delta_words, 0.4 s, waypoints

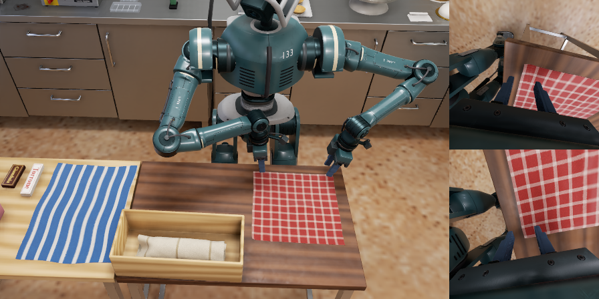R 143 1120 1014, 14 99 -1, -4 -1 -100, 43. L 384 1125 999, -26 97 1, -5 -1 -100, 42. Base. Camera 1171, 1 72 70, 100 -1 0

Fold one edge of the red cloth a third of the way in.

R right 8 down 33 near 5 cw 1 L left 16 down 31 near 8 cw 1 B500500500
